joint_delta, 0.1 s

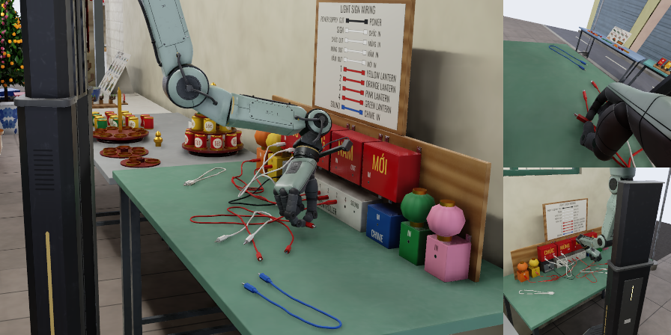R joints -13 9 70 -30 -103 151, 467 -37 28, 18 -15 -97, -68 -73 -2, 0, tips 21 48 127, 24 71 130, 8 54 76, -13 52 68. Torso joints 834. Base. Camera 313 -1598 546, 1 97 -23, 100 -1 2

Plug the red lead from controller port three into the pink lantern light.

R548477546461561381500t505519488i504481489m500500500r500499500
